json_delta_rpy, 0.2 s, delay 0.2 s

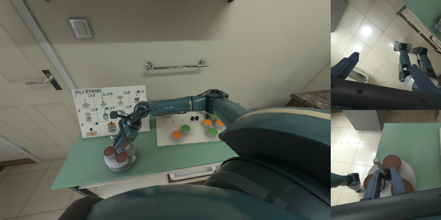R 456 -19 145, 6 70 -71, 100 -9 0, 22. L 277 401 502, 0 0 -100, 0 -100 0, 110. Base. Head -34 41. Camera 99 -48 596, 62 -42 -66, -56 -83 0

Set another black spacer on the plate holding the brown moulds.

{"right": {"position": {"x": 0.0, "y": -0.1, "z": -8.1}, "grip": 0.00}}
